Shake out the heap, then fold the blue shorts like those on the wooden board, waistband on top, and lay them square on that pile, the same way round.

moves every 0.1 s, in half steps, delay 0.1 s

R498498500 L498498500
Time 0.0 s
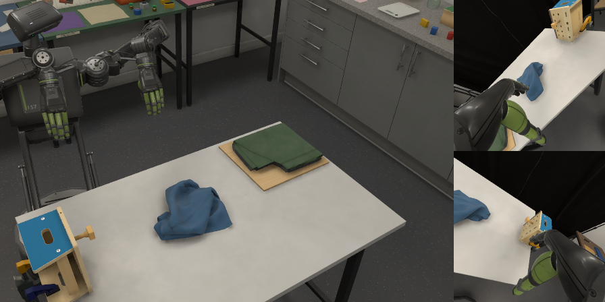C538 R375741588500600500538500407096t515488623i521606624m504606625r487607622l472604602e295712583 L435756650500600499462501592096t515512623i521394624m504394625r487393622l472396602e434727746

B501503501
B502510505
B504520509
B507530514
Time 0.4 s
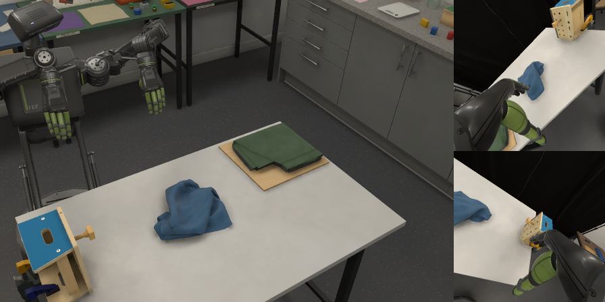C538 R377741588500600500538500408096t515488623i521606624m504606625r487607622l472604602e298712583 L436756651501600499461501592096t515512623i521394624m504394625r487393622l472396602e435727747

B509539518
B510546521
B511552523
B512555525
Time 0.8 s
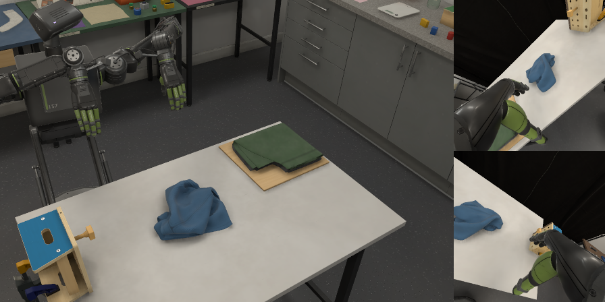C538 R402741596500600500544500410096t515488623i521606624m504606625r487607622l472604602e320712585 L458756661500600499456501590096t515512623i521394624m504394625r487393622l472396602e448727756

L498498500 B512556525
B511555525
B511552524
B510548522
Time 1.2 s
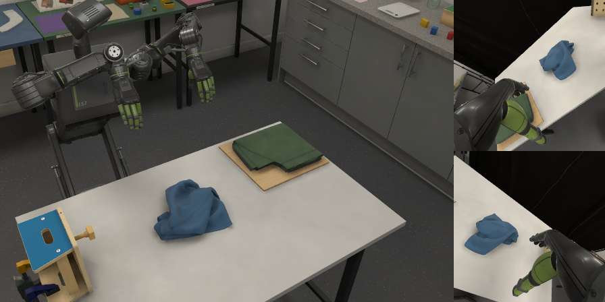C538 R430741606500600500550500413096t515488623i521606624m504606625r487607622l472604602e352712590 L481756675500600499450501586096t515512623i521394624m504394625r487393622l472396602e466727770

B509542519
B508534516
B506525512
B503515507
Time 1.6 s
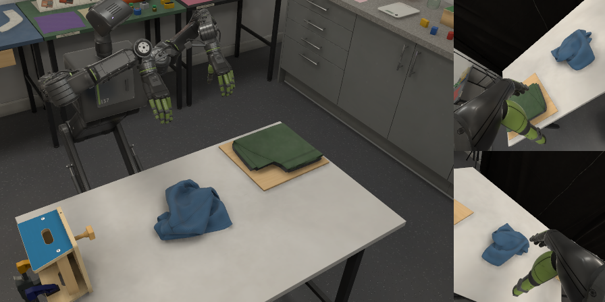C538 R455741617500600500556500417096t515488623i521606624m504606625r487607622l472604602e375712595 L501756689500600499444501583096t515512623i521394624m504394625r487393622l472396602e480727782

hold
hold
hold
hold
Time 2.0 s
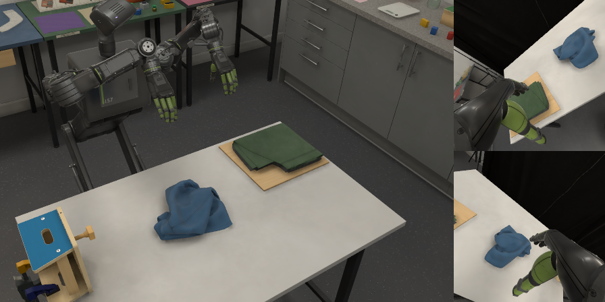C538 R457741618500600500556500417096t515488623i521606624m504606625r487607622l472604602e380712596 L503756691501600499444501583096t515512623i521394624m504394625r487393622l472396602e483727785

hold
hold
hold
hold
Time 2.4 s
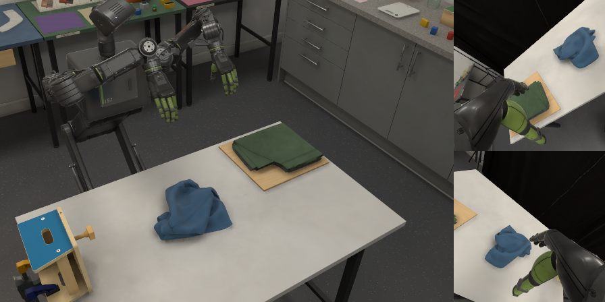C538 R458741618500600500556500417096t515488623i521606624m504606625r487607622l472604602e381712597 L503756691500600499444501583096t515512623i521394624m504394625r487393622l472396602e482727785

hold
hold
hold
R500500502502500500500
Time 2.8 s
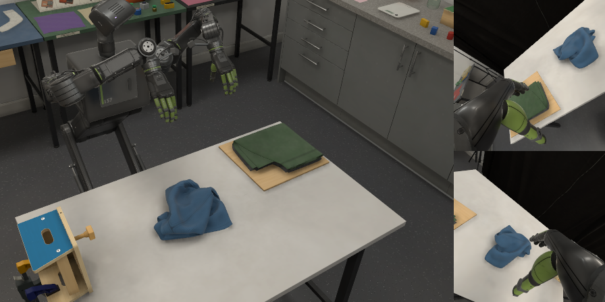C538 R457741618500600500556500417096t515488623i521606624m504606625r487607622l472604602e381712597 L503756691500600499444501583096t515512623i521394624m504394625r487393622l472396602e482727785

R500504506506500498500
R500508510514498498500
R501512516520498497500e496508494
R503514522528500495500e494508492
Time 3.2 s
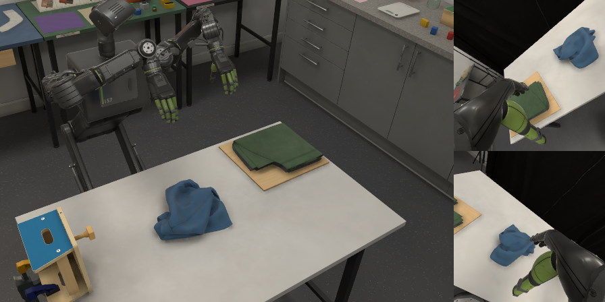C538 R458742620501600505557504418096t515488623i521606624m504606625r487607622l472604602e381713596 L503756691500600499444501583096t515512623i521394624m504394625r487393622l472396602e482727785

R503514530534500495500e494514490
R503514538542500495500e494520486
R503512544548502492500e491524484
R504506550556504492500e489528482
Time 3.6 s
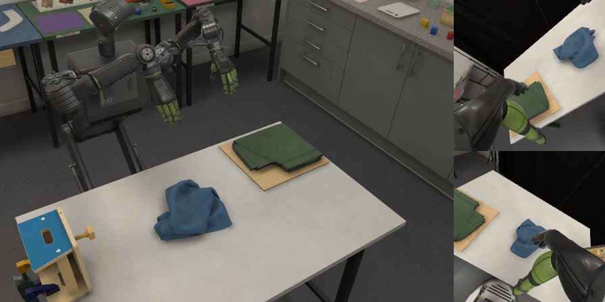C538 R459746629505594535557526422096t515488623i521606624m504606625r487607622l472604602e379716594 L503756691500600499444501583096t515512623i521394624m504394625r487393622l472396602e482727785

R502498554562506494500e487532482
R502486554570508496500e485534480
R502474554576512496500e485538480
R502458548582516497500e481540481
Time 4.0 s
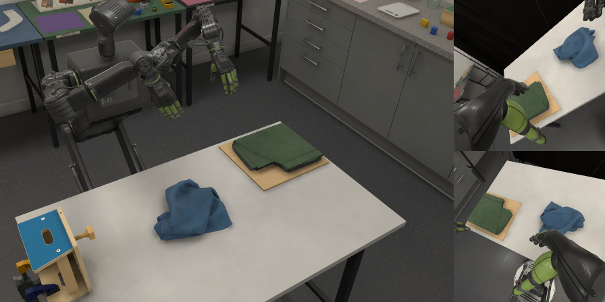C538 R461744643511566574555558440096t515488623i521606624m504606625r487607622l472604602e376723590 L503756691500600499444501583096t515512623i521394624m504394625r487393622l472396602e482727785

R501442540588518501500e477542481
R503426524594522505500e475544481
R504416502600526509500e471548481
R507408478604526513500e471552483
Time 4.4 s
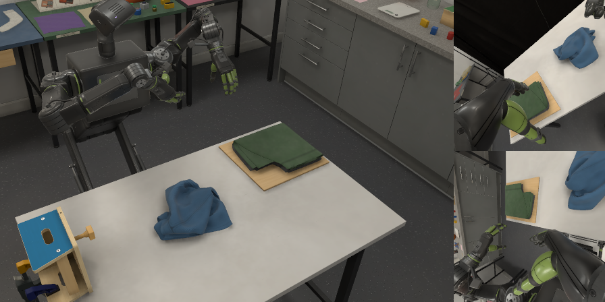C538 R462728651525505597546587483096t515488623i521606624m504606625r487607622l472604602e371732585 L503756691500600499444501583096t515512623i521394624m504394625r487393622l472396602e482727785

R510406452609528517500e470556485
R512410422611528521500e466554487
R513422392615528524500e464556489
R512442366617528528500e462554491
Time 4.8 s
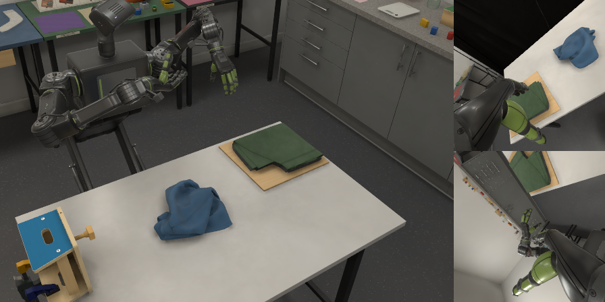C538 R466706637549440564537580547096t515488623i521606624m504606625r487607622l472604602e365743582 L503756691500600499444501583096t515512623i521394624m504394625r487393622l472396602e482727785

R511468344619526530500e464552495
R509498330623524532500e458554497
R502530322623522532500e458548499
R494566324621520534500
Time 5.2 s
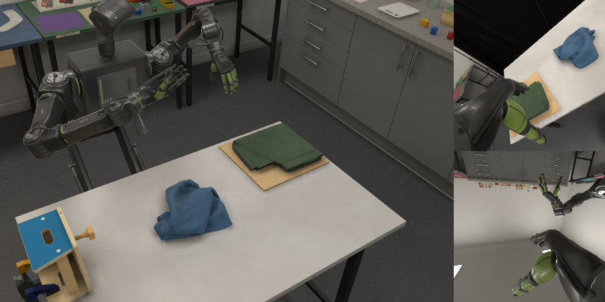C538 R470701599572432487537523590096t515488623i521606624m504606625r487607622l472604602e356753581 L503756691500600499444501583096t515512623i521394624m504394625r487393622l472396602e482727785

R485594332621520534500
R473618343617522532500
R460640359611524531500
R444654378605524531500e450540514
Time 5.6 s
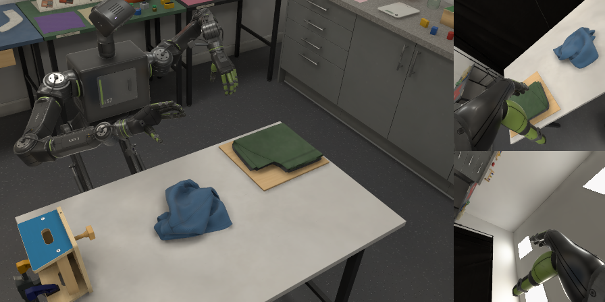C538 R467726561576490436554457572096t515488623i521606624m504606625r487607622l472604602e346763581 L503756691500600499444501583096t515512623i521394624m504394625r487393622l472396602e482728785

R431658398599524533500e448536516
R424656422591524535500e452528516
R424642448583520535500e462516511
R435608474571516536500e476500505
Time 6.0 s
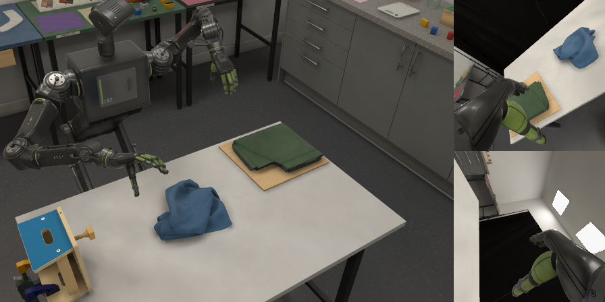C538 R451764541558556440577440519096t515488623i521606624m504606625r487607622l472604602e335771584 L503756691500600499444501583096t515512623i521394624m504394625r487393622l472396602e482727785

R452572492557512534500
R466542503547508533500
R472522509539506531500
R476508513531504529500
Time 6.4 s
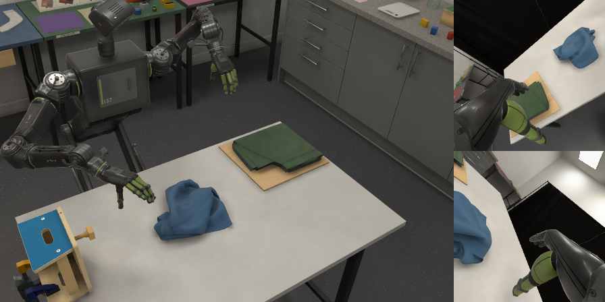C538 R440780541535588467591460490096t515488623i521606624m504606625r487607622l472604602e333769584 L503756691500600499444501583096t515512623i521394624m504394625r487393622l472396602e482727785

R478500515527502527500e518466489
R479494517525500525500e518462489
R479490517521500521500e516468491
R479488517519500519500e514472494
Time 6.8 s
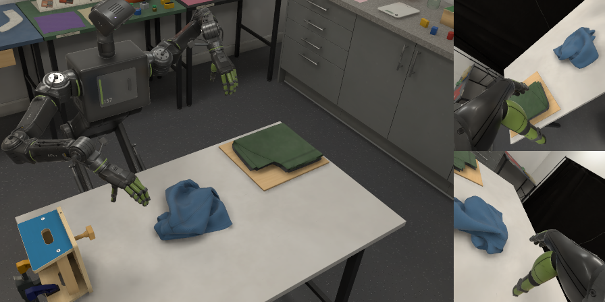C538 R434780545516598486597482483096t515488623i521606624m504606625r487607622l472604602e336762582 L503756691500600499444501583096t515512623i521394624m504394625r487393622l472396602e482727785

R481488517517500517500
R482488515512500514500
R484490510510500512500
R488492508508500510500
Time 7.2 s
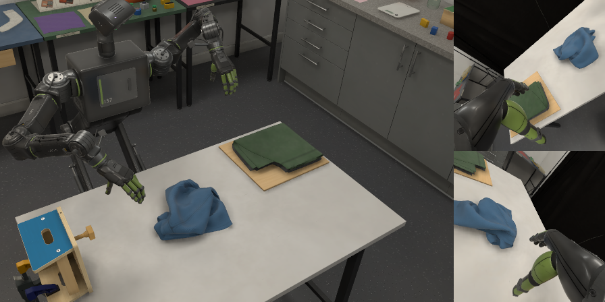C538 R430778549504600496598495482096t515488623i521606624m504606625r487607622l472604602e339757581 L503756691500600499444501583096t515512623i521394624m504394625r487393622l472396602e482727785

R492494506506500506500
hold
R496496500
hold
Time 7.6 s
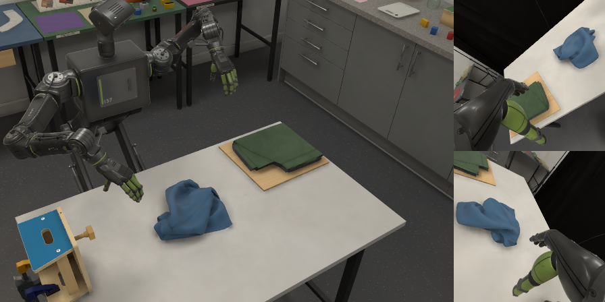C538 R428777550500600500598500481096t515488623i521606624m504606625r487607622l472604602e340755581 L503756691500600499444501583096t515512623i521394624m504394625r487393622l472396602e482727785

R498498500
hold
R502502502502502500500t500501500i500499500r500497500l500498501
R506512506506510498500t500509503i500495502m500497501
R512520510508518494500t500505501i500495501m500495500r500495500l500497502
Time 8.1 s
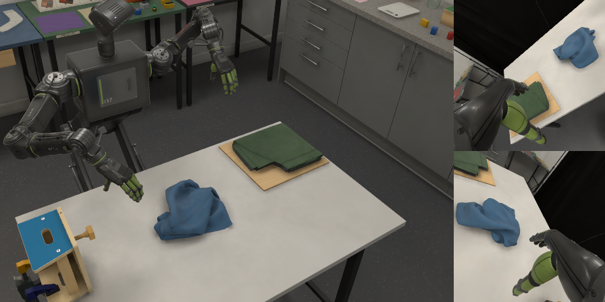C538 R428777550500600501598500481096t515488623i521605624m504606625r487606622l472604603e340755581 L503756691500600499444501583096t515512623i521394624m504394625r487393622l472396602e482727785

R516526513510520494500t500503501r500496500
R518530515512520494500t500503500i500495500m500496500r500495500
R520532515512522494500m500495500r500496500l500497501
R523534517512522494500t500504500i500496500r500495500l500497502e498512502
